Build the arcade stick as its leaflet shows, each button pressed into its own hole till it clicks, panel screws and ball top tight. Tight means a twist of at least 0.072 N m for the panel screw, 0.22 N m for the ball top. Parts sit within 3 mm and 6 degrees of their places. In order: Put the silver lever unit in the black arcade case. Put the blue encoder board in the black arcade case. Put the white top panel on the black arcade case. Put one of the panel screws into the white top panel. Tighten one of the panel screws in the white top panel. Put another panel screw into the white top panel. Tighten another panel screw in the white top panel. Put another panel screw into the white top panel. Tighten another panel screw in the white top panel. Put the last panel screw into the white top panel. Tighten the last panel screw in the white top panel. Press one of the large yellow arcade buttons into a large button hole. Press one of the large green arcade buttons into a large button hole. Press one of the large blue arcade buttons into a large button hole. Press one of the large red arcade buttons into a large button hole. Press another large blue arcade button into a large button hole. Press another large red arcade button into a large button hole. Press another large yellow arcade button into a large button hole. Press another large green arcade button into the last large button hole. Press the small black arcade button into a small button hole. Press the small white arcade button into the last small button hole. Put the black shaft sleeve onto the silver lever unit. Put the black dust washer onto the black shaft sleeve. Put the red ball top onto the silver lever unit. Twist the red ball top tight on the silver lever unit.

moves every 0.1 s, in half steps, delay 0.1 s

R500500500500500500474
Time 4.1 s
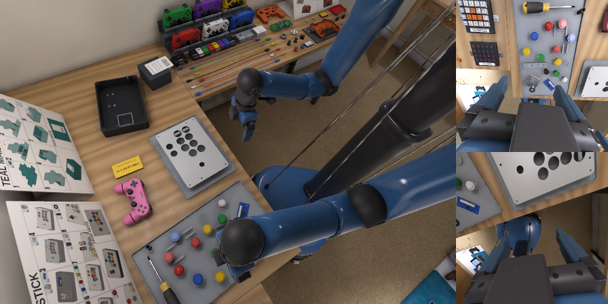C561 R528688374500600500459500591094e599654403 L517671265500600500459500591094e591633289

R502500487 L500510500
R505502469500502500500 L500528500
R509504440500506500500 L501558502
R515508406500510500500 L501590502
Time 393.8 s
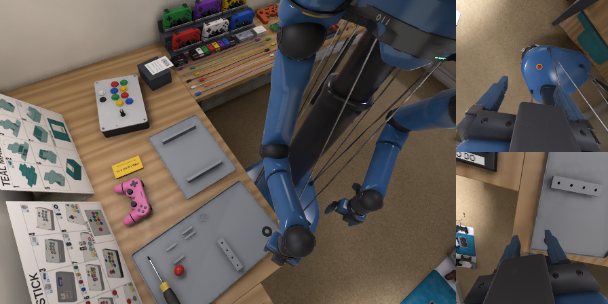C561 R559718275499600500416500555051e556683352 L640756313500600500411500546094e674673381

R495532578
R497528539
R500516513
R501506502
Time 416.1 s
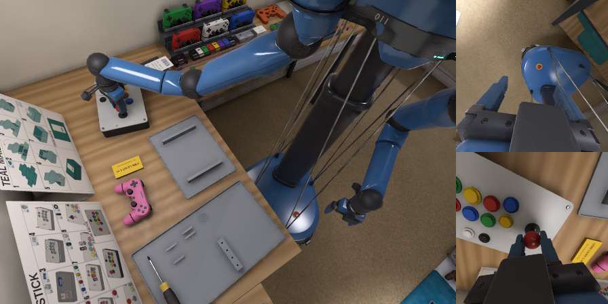C561 R409715409500600500574500433033e488659396 L639756313500600500411500546094e674673381

R502500499500602500500
R502500499499596498510
R500500500499562498508
R502500499500526500500
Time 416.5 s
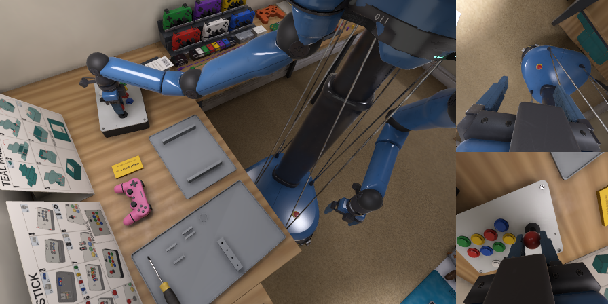C561 R409715409500600500511500401033e488658396 L639756313500600500411500546094e674673381

R502500499500508500500
hold
hold
hold
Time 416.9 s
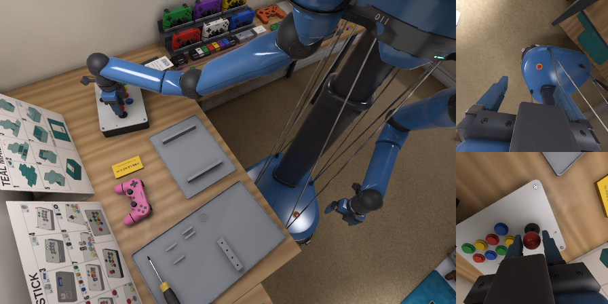C561 R409715409501600500505500400041e488658396 L639756313500600500411500546094e674673381

hold
R500500500500484500500
R500500500500464500500
R500500500500434500500
R500500500500408500500
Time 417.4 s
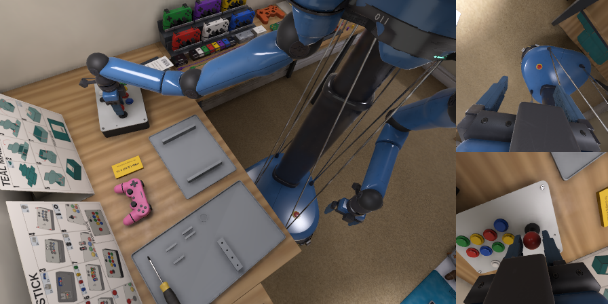C561 R409715409501600500524500403041e488658396 L639756313500600500411500546094e674673381

R500500500500396500500
R500500500500394500500
R500500500500394500500
R500500500500392500500
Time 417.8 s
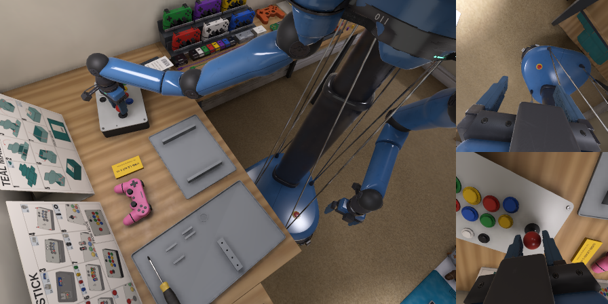C561 R409715409501600500586500449041e488658396 L639756313500600500411500546094e674673381

R500500500500392500500
R500500500500394500500
R500498500500394500500
R500498500500394500500
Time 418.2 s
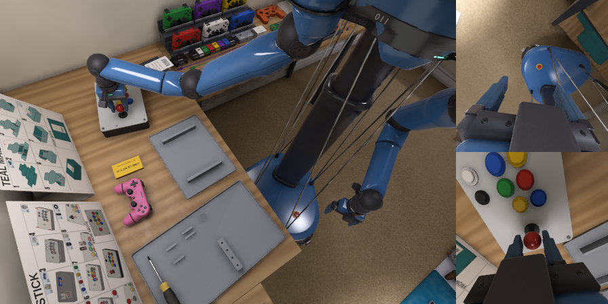C561 R409715409500600501596500528041e488659396 L639756313500600500411500546094e674673381

R500500500500394500500
R500500500500394500500
R500498500500392500500
R500498500500392500500
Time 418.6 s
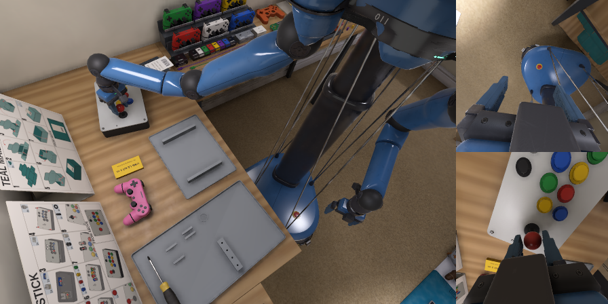C561 R409715409499600500546500589041e488659396 L639756313500600500411500546094e674673381

R501500502502394499500
R500500500502394499500
R500498500500394500500
R500498500500394500500
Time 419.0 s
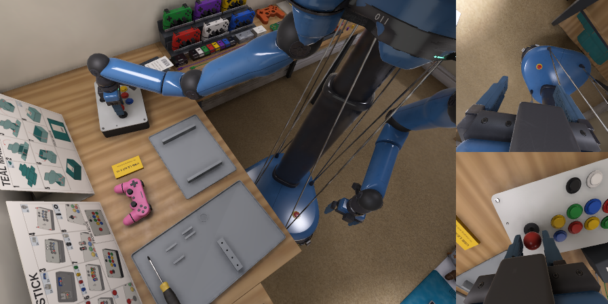C561 R409715409499600500466499594041e488659396 L639756313500600500411500546094e674673381

R500500500500394500500
R500500500500392500500
R500500500500392500500
R502500499500394500500
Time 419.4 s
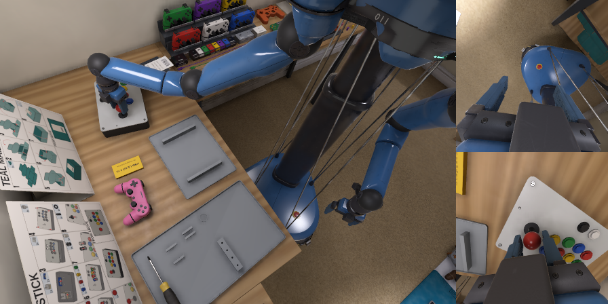C561 R409715409499600500408499540041e488659396 L639756313500600500411500546094e674673381

R500498500500394500500
R500498500500394500500
R500500500500394500500
R502500499500394500500
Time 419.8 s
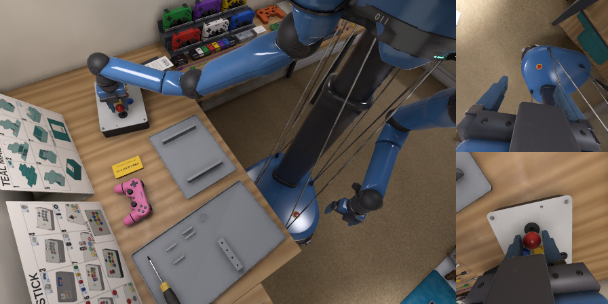C561 R409715409500600499408500461041e488659396 L639756313500600500411500546094e674673381

R500500500500392500500
R500500500500402500484
R500498500500442500500
R500500500500492500500
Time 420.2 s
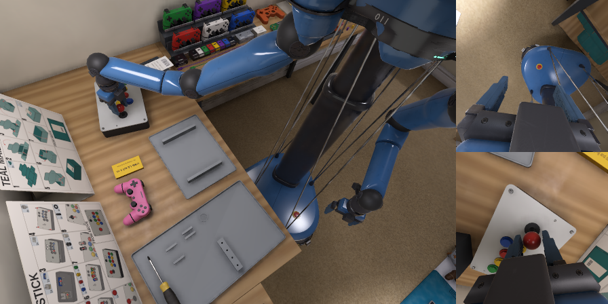C561 R409715409500600499459500409041e488658396 L639756313500600500411500546094e674673381

R500500500500548500500
R502500499500590500500
R502500499500606500500
R500500500500606500500
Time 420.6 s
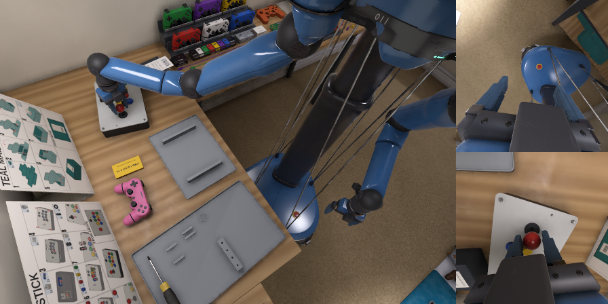C561 R409715409500600499424500435034e488659396 L639756313500600500411500546094e674673381

R500498500500608500500
R500498500500608500500
R500498500500608500500
R500498500500608500500
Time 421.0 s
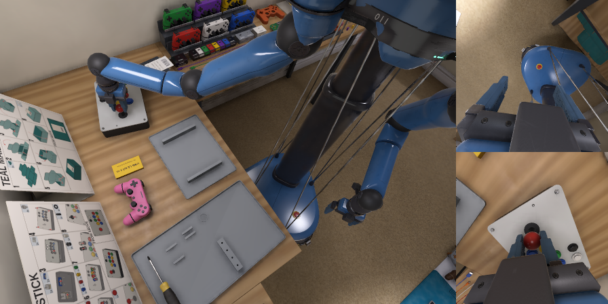C561 R409715409499600499401499511033e488659396 L639756313500600500411500546094e674673381

R500498500500608500500
R500498500500608500500
R500498500500608500500
R503498500499608498500
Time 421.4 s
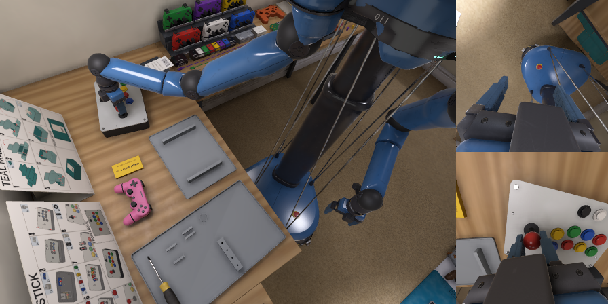C561 R409715409499600500441499581033e488659396 L639756313500600500411500546094e674673381

R503498500499608498500
R502498499500608500500
R502498499500608500500
R500498500500610500500
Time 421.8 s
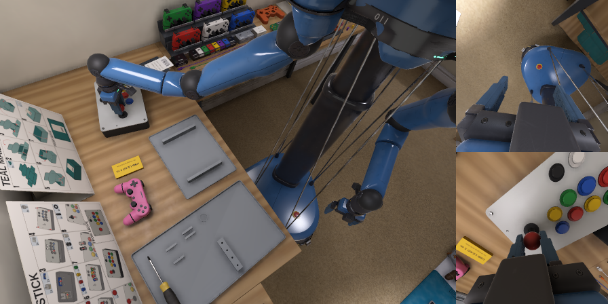C561 R409715409500600501519499598033e488659396 L639756313500600500411500546094e674673381

R500498500500608500500
R500498500498608501500
R502498499498608501500
R502498499500608500500
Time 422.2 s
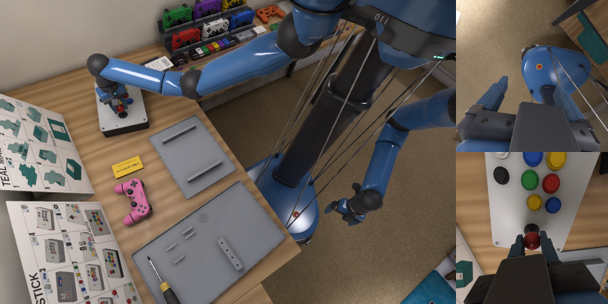C561 R409715409500600501585500552033e488659396 L639756313500600500411500546094e674673381

R500498500500608500500
R500498500500608500500
R502498499500610500500
R502498499500608500500
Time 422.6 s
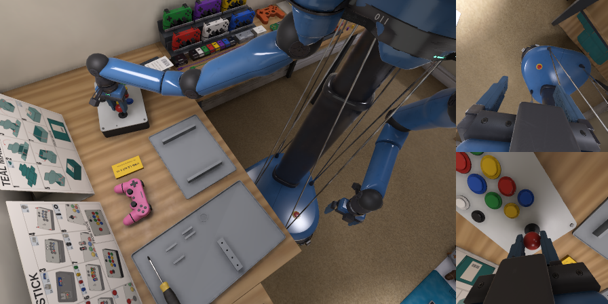C561 R409715409501600501596500473033e488658396 L639756313500600500411500546094e674673381

R502498499500608500500
R503498500500608500500
R503498500500608500500
R502498499500602500510
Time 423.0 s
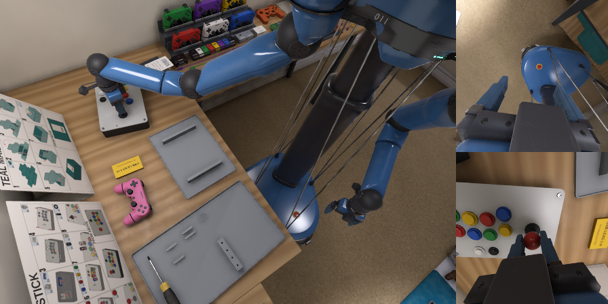C561 R409715409500600500545500411033e488658396 L639756313500600500411500546094e674673381

R500498500500566500508
R500498500500528500500
hold
hold
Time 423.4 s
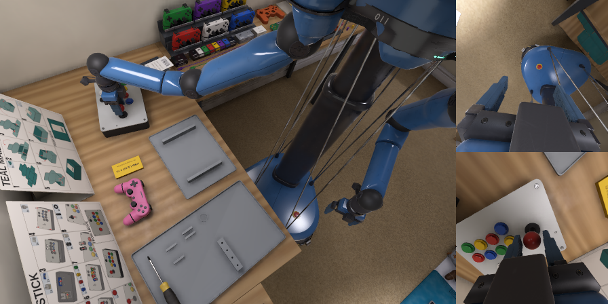C561 R409715409500600500505500400041e488658396 L639756313500600500411500546094e674673381

hold
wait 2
R502500499500484500500
R502500499500464500500
R500500500500434500500
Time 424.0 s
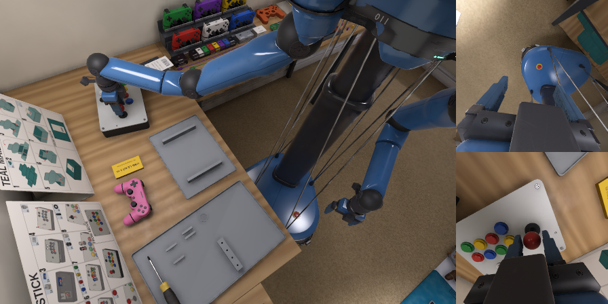C561 R409715409500600500510500400041e488658396 L639756313500600500411500546094e674673381

R500500500500408500500
R500500500499396498500
R500500500499394498500
R498498501500394500500
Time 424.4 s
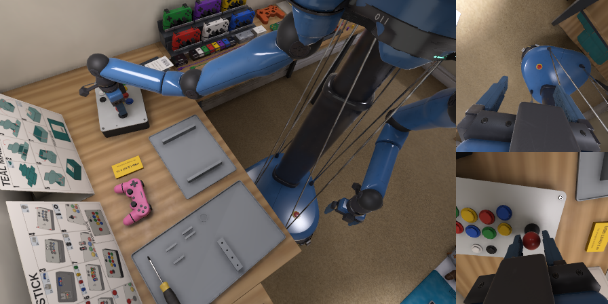C561 R409715409501600500567500426041e488658396 L639756313500600500411500546094e674673381

R501500502500394500500
R502500499500392500500
R500500500500392500500
R500498500500394500500
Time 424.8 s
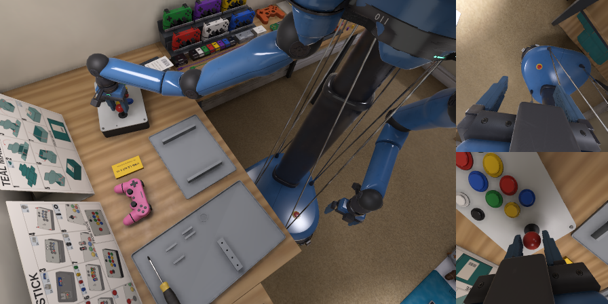C561 R409715409501600501600500498041e488659396 L639756313500600500411500546094e674673381

R500498500500394500500
R500500500500394500500
R500500500500394500500
R500500500500394500500
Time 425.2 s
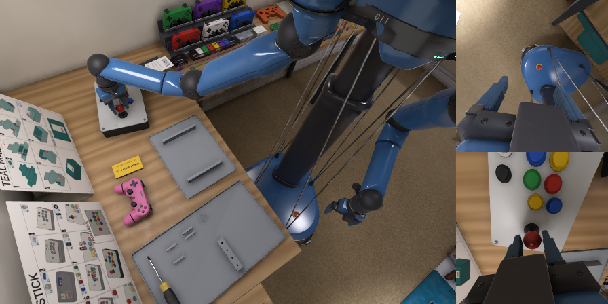C561 R409715409500600501570500571041e488659396 L639756313500600500411500546094e674673381

R500498500500392500500
R500498500500394500500
R500500500500394500500
R500500500500392500500
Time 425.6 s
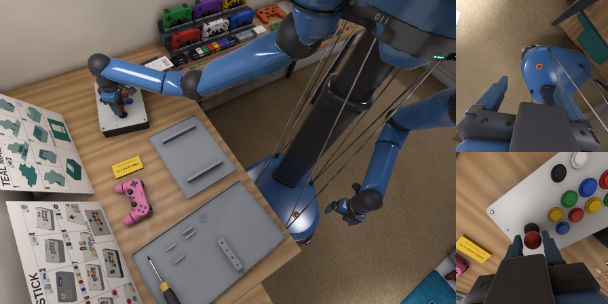C561 R409715409499600500496500600041e488659396 L639756313500600500411500546094e674673381

R500500500502394499500
R500498500502394499500
R500498500500394500500
R500500500500394500500
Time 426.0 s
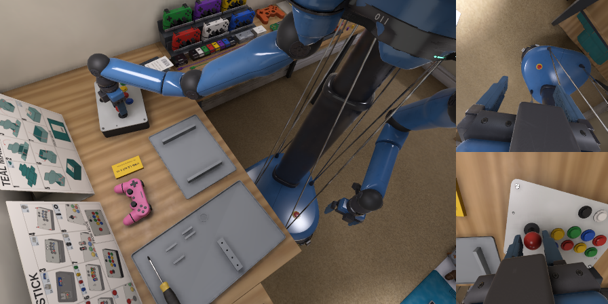C561 R409715409500600500424500566041e488659396 L639756313500600500411500546094e674673381

R500500500500394500500
R500498500500394500500
R500498500500392500500
R500500500500392500500
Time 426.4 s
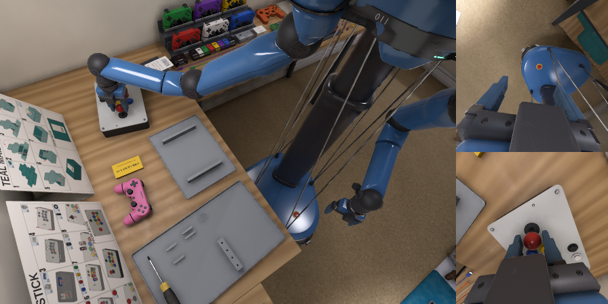C561 R409715409500600500400500490041e488659396 L639756313500600500411500546094e674673381

R500500500500394500500
R500500500500394500500
R502500499500402500484
R502500499500442500500
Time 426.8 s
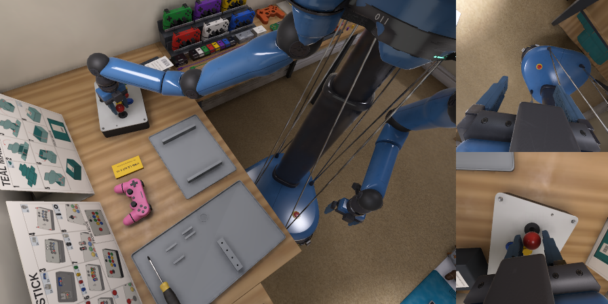C561 R409715409500600500439500421041e488658396 L639756313500600500411500546094e674673381

R500500500500492500500
R500498500500548500500
R500498500500590500500
R500498500500606500500
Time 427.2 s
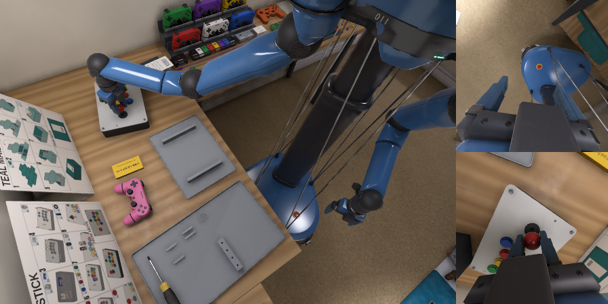C561 R409715409500600500447500415033e488659396 L639756313500600500411500546094e674673381

R500498500500608500500
R500498500500608500500
R500498500500608500500
R500498500500608500500
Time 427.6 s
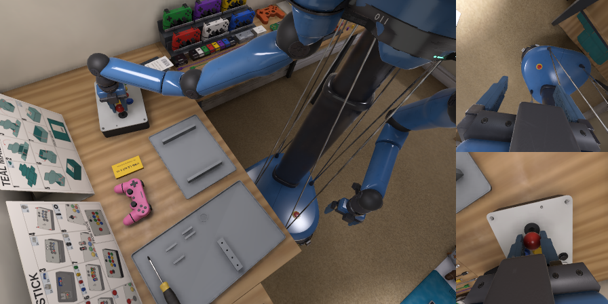C561 R409715409500600500402500481033e488659396 L639756313500600500411500546094e674673381

R500498500500608500500
R500498500500608500500
R502498499500608500500
R503498500500608500500
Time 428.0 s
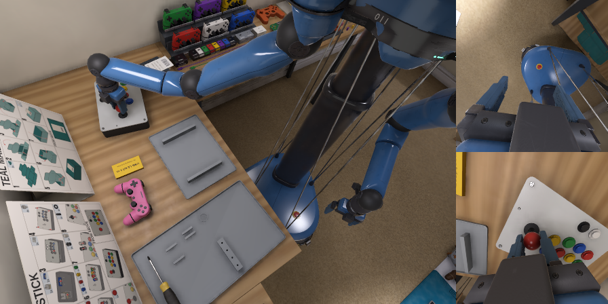C561 R409716409499600500419500559033e488659396 L639756313500600500411500546094e674673381

R503498500500608500500
R502498499499608498500
R502498499499608498500
R502498499500608500500
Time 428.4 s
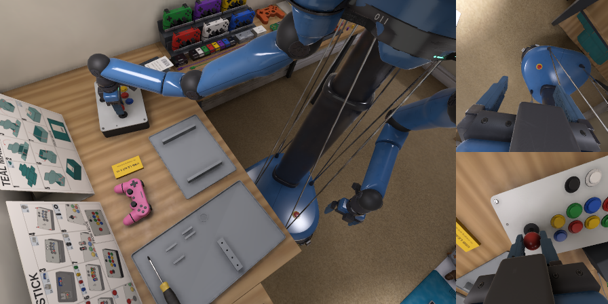C561 R409716409499600501489499599033e488659396 L639756313500600500411500546094e674673381

R502498499500608500500
R500498500498608501500
R500498500498608501500
R500498500500608500500
